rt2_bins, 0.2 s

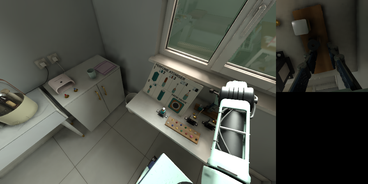R 698 80 48, 4 1 -100, 97 23 5, 30. Base. Camera -28 190 798, 43 45 -78, 72 -69 0

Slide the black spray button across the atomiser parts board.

0 128 128 124 128 128 128 199 128 128 128
